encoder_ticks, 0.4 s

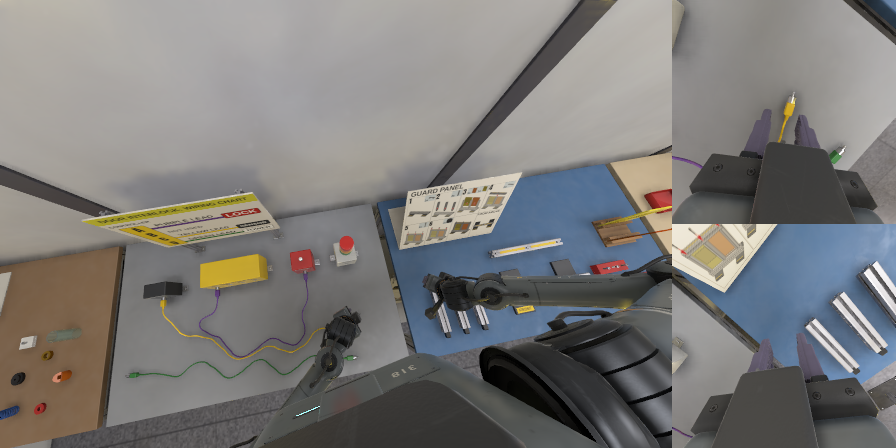R joints -16 76 -59 126 -6 -57 130, 144 -358 936, 16 -16 -97, -69 -72 0, 36. L joints -21 12 -58 99 16 -64 -37, 127 -47 866, 5 -22 -97, -98 -20 -1, 36. Torso joints 656. Base. Camera 209 -17 1761, 30 -10 -95, -33 -94 0
1864,2917,1373,3478,1983,1401,3532,36,1813,2185,1384,3172,2234,1314,1627,36,656,0,0,2048

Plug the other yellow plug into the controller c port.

1864,2917,1374,3478,1983,1402,3533,36,1827,2162,1377,3124,2202,1330,1613,36,656,0,0,2048
